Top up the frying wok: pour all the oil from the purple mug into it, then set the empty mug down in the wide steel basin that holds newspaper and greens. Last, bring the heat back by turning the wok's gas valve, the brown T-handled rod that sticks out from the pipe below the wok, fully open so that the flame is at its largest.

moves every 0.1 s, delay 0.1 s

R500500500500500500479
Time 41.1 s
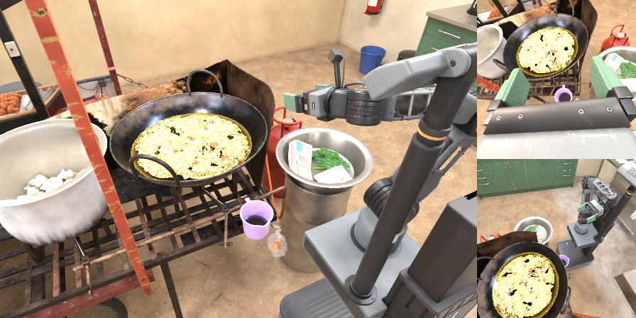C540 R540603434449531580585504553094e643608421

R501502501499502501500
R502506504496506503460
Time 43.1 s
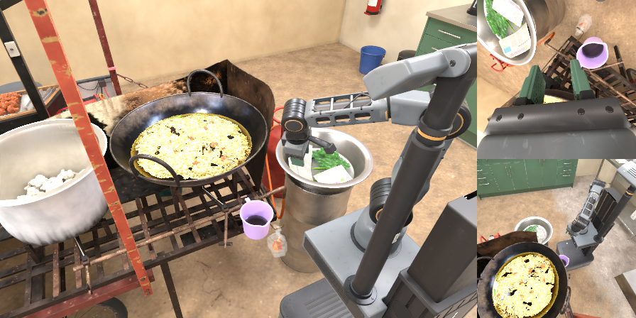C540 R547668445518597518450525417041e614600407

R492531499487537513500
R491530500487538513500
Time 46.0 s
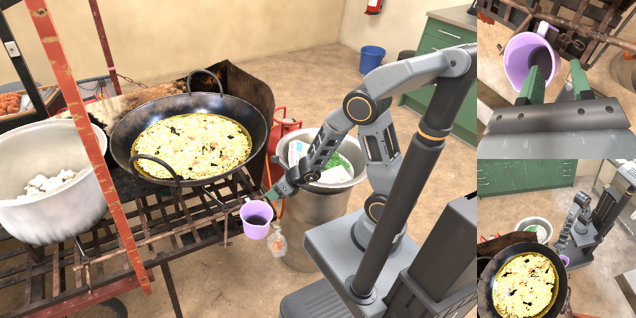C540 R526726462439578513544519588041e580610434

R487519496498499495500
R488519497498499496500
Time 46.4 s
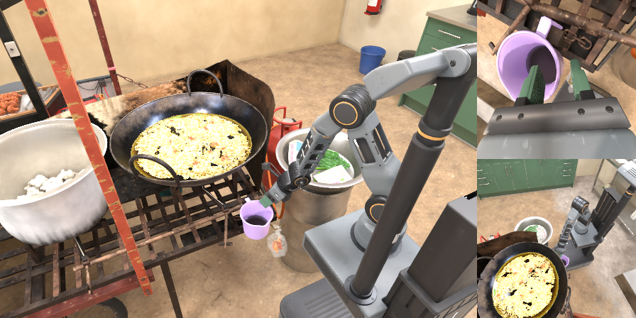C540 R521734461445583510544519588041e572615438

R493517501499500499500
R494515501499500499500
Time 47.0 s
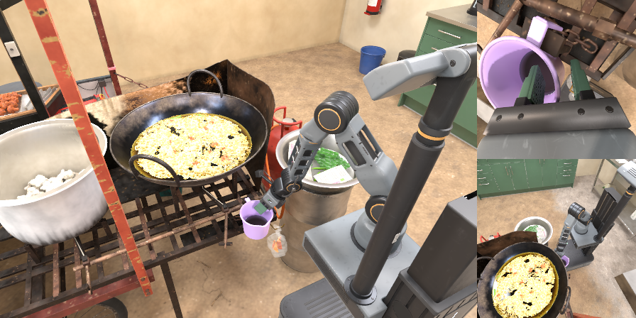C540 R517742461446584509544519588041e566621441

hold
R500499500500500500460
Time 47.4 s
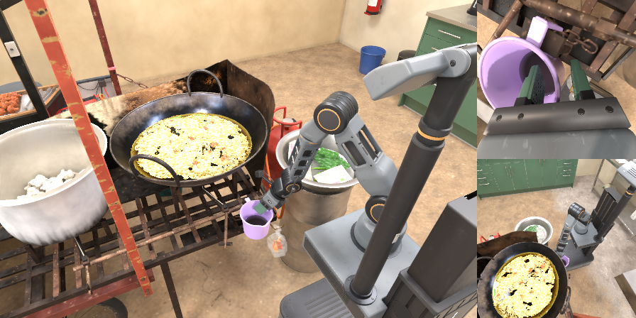C540 R517742461446584509544519588041e566621441

hold
hold
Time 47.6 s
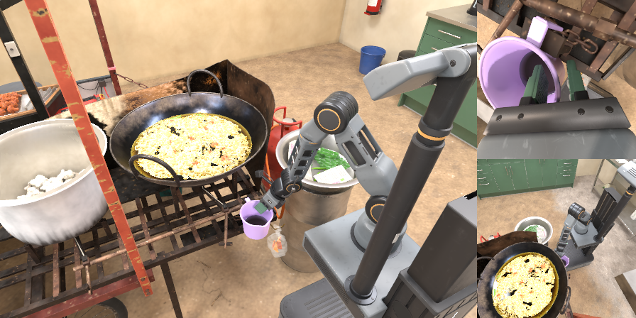C540 R517742461446584509544519588023e566621441

hold
hold
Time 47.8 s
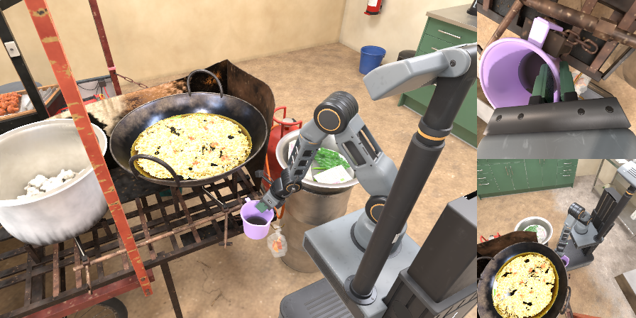C540 R517742461446584509544519588013e566621441

hold
hold
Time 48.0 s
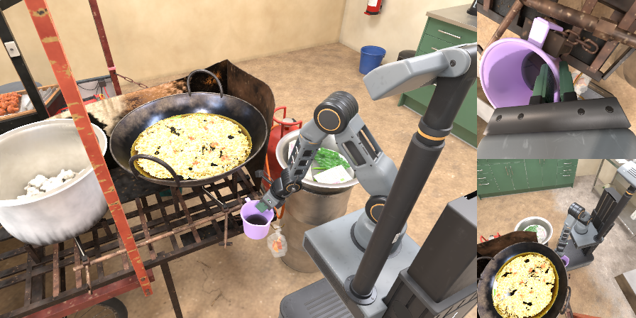C540 R517742461446584508544520588012e566621441

hold
R501498500
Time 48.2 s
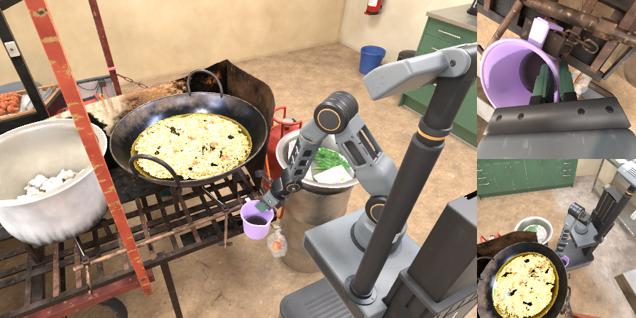C540 R517742461446584508544520588012e566621441

R501496501
R502490501
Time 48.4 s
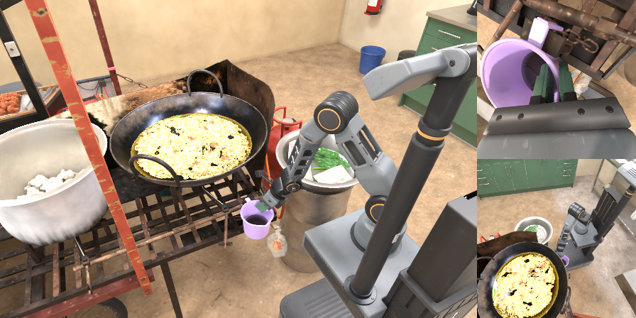C540 R517742461447585508544520587012e566620441

R503483502
R506479503
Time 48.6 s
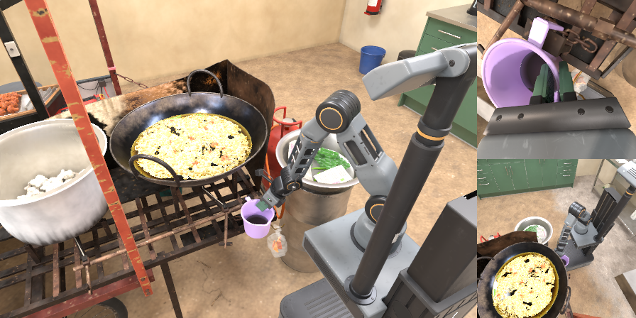C540 R518738461446584509544519588012e569618439

R510479505
R517476507
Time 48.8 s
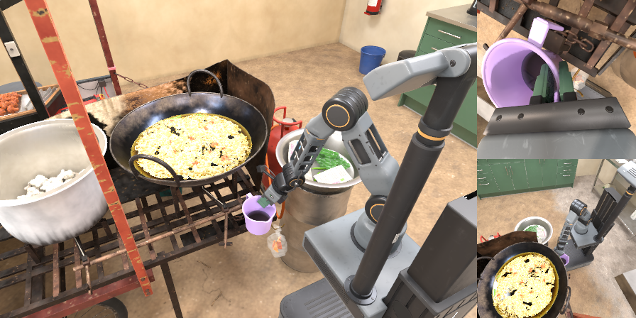C540 R520734462447584509544518588012e573614438

R522474508
R522472506500497501500
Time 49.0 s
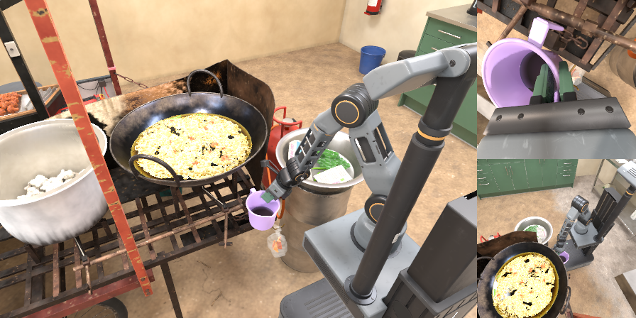C540 R525728464446584509544519588012e579610436

R520469503500495503500
R514465496499492504500
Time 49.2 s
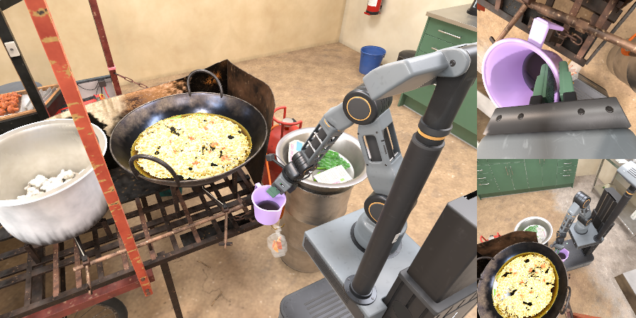C540 R530721465445583507540519590012e586606432

R506461490499488505500
R500458487499485505500
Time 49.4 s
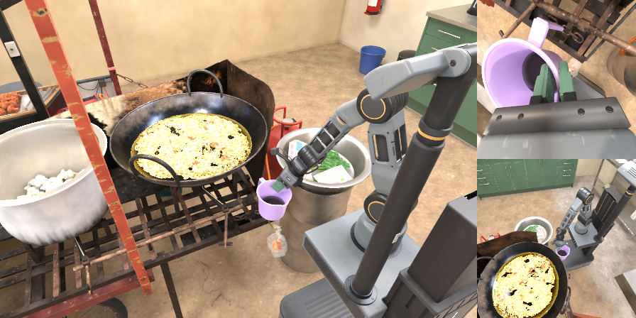C540 R531713463442581501531521593012e593603427

R497456486499484505500
R494454486499484504500
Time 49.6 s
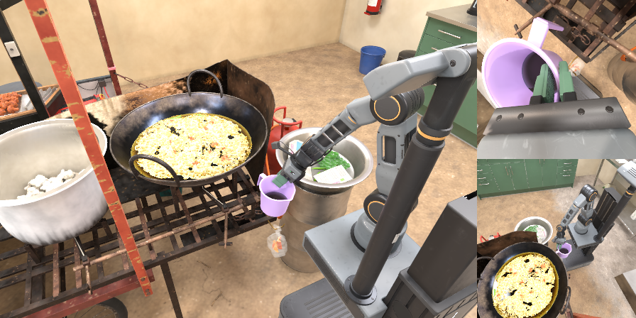C540 R531703460440579494519522596012e599601421

R493453486499484503500
R492453487498484502500
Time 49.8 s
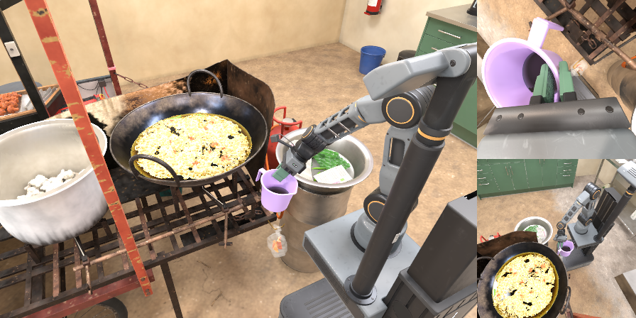C540 R530693457440578486507522597012e603600416

R490452490498485502500
R486453494499487502500
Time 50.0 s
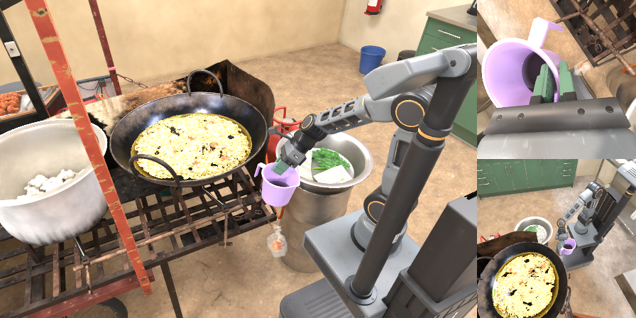C540 R528683454441578478495524597012e606600412

R482455498500489503500
R478457505501491504500
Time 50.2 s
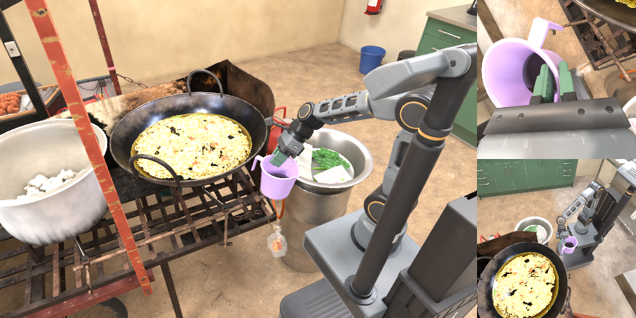C540 R525673454442577473487523596012e606600412

R474463510501494505500
R470467515502497507500
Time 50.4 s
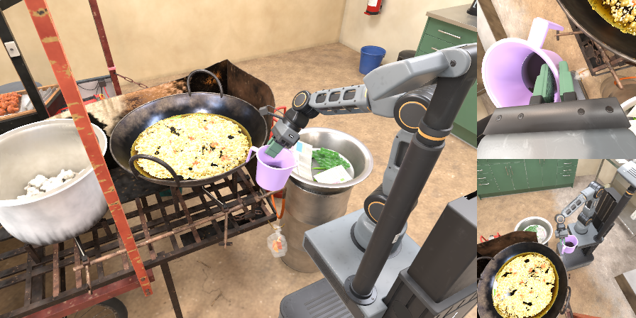C540 R519664456441576471481521596012e605600414

R467472518502498508500
R465477521503499508500
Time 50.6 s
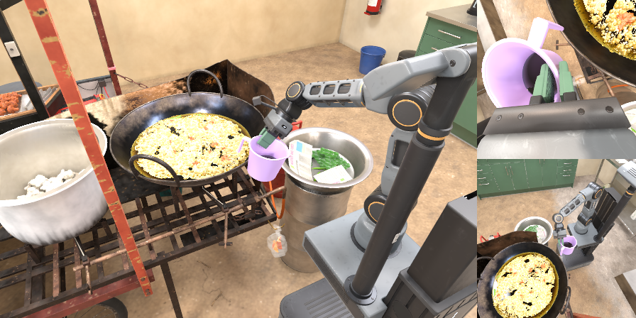C540 R512658460437572472478519596012e601600417

R464482524504500509500
R463486525505501510500
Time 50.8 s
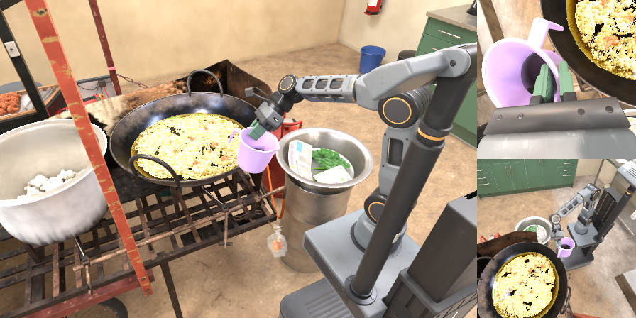C540 R504654465433569474477514596012e597601421

R462489526506501510500
R460493528506501510500
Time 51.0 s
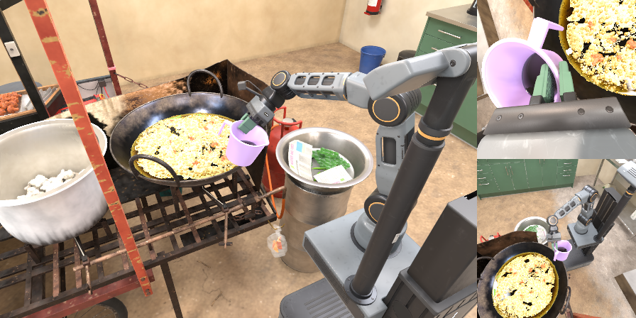C540 R495651470428565477477508597012e592603425

R460496529507501511500
R459500530508502511500
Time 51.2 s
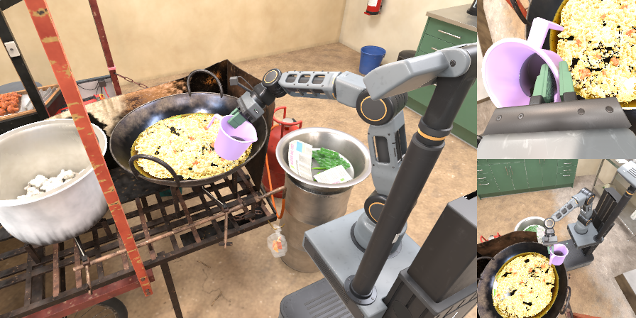C540 R486651476423560481477501597012e586606430

R460502530509502511500
R460504529510502511500
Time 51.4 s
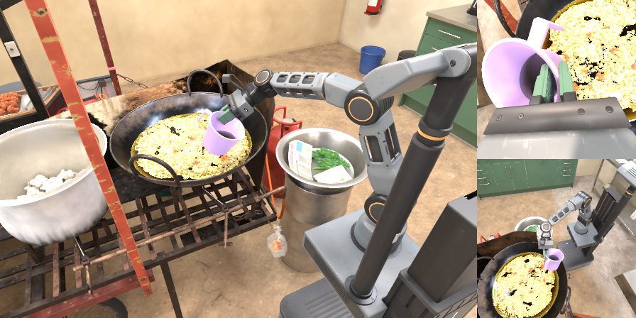C540 R477651483418555486478492597012e580610435

R462505528510502510500
R466505525509502509500
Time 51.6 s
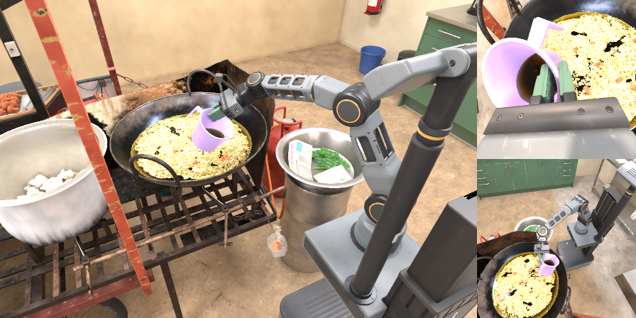C540 R468652489414549491480483597012e574615439

R473504521507502507500
R481502515505502505500
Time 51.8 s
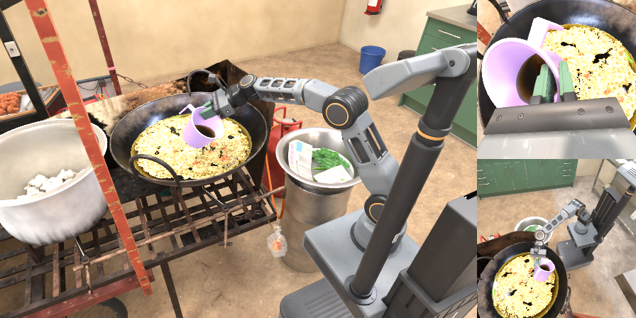C540 R461653493411545494482477596012e570619442

R489501509503501504500
R495501505
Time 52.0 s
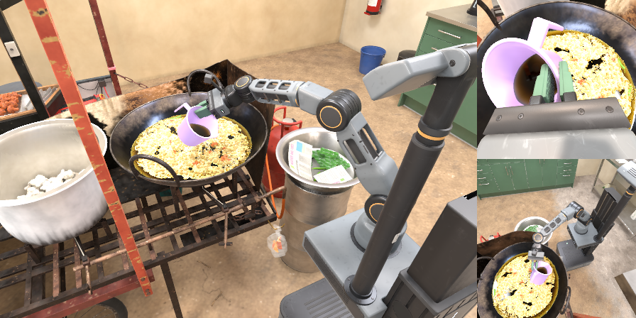C540 R458653495410543496484474595012e568621444

hold
hold
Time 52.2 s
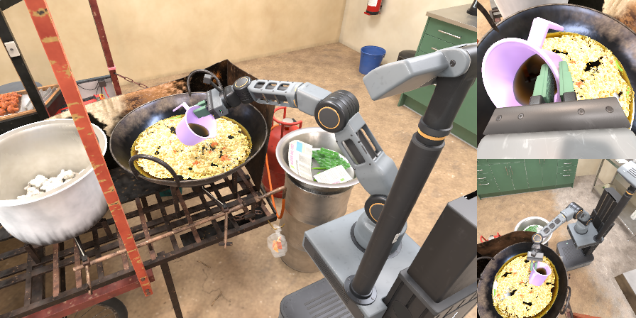C540 R458654496409542496484474595012e567622444

hold
hold
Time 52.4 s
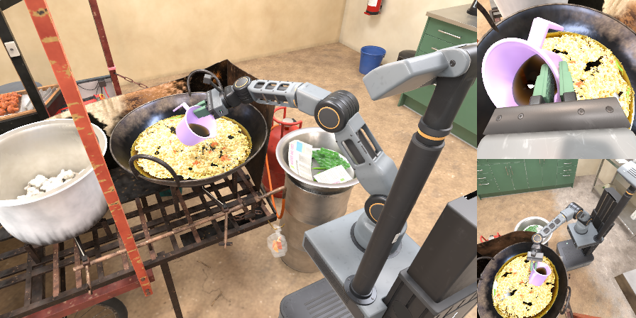C540 R458654496409542496484474595012e567622444

hold
R499499500501500502500
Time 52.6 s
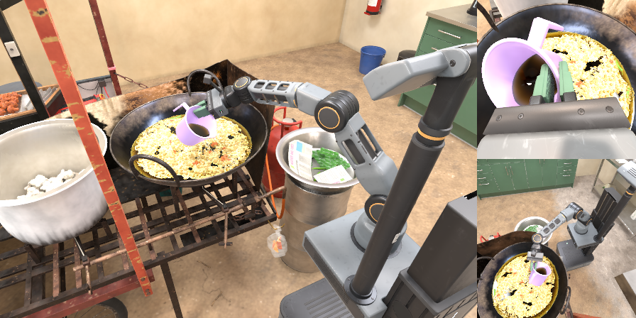C540 R458654496409542496484474595012e567622444

R497499502502500503500
R495500503503500506500
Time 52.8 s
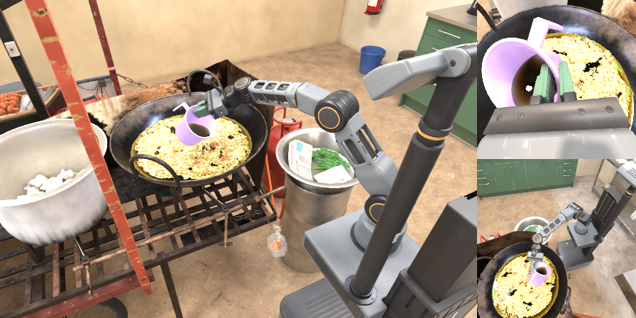C540 R457653496409540497484472595012e567622444

R492500505504500509500
R491500505505500510500
